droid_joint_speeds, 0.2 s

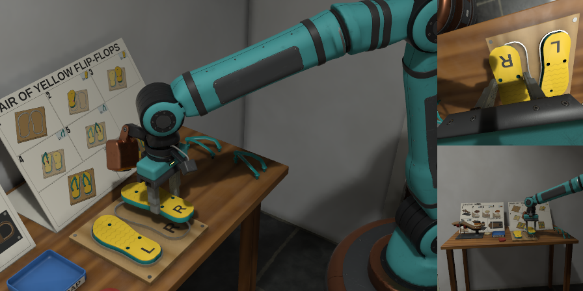R joints -39 10 100 0 70 48, 594 428 67, 0 0 -100, 16 99 0, 55. Camera 108 1208 827, 35 -75 -56, -90 -43 1

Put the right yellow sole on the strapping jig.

[-0.03, 0.07, 0.01, 0.00, -0.09, 0.03, 0.63]
